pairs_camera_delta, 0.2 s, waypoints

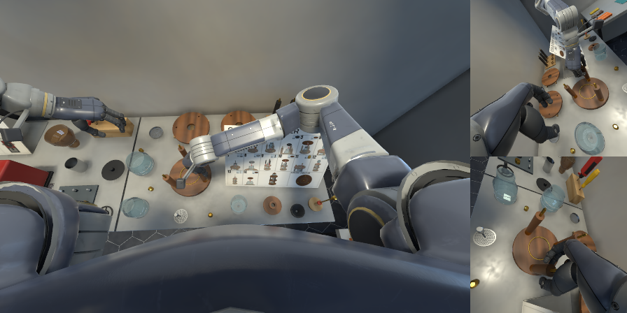R -135 62 665, 23 51 83, -83 -34 44, 30, tips 14 25 124, 24 69 125, 6 69 125, -10 41 65, -21 39 58. L -389 -81 532, 5 38 92, -92 37 -11, 44, tips 15 -17 124, 24 -76 125, 6 -76 125, -10 -41 66, -21 -39 60. Base. Head -3 66. Camera 766, 0 -41 -91

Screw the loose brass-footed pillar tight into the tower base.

R: position x=-1 y=+1 z=-1 rotation rx=-0.6 ry=-10.3 rz=-22.0 grip=+1 thumb thumb_x=+0 thumb_y=+0 thumb_z=+0 index index_x=+0 index_y=+0 index_z=+0 middle middle_x=+0 middle_y=+0 middle_z=+0 ring ring_x=+0 ring_y=+0 ring_z=+1 little little_x=+0 little_y=+0 little_z=+1 | L: position x=+0 y=+0 z=+0 rotation rx=+0.0 ry=-0.1 rz=+0.0 thumb thumb_x=+0 thumb_y=+1 thumb_z=+0 index index_x=+0 index_y=+0 index_z=+0 ring ring_x=+0 ring_y=+0 ring_z=-1 little little_x=+1 little_y=+0 little_z=-1 | base forward=+0 left=+0 turn_left=+0.0
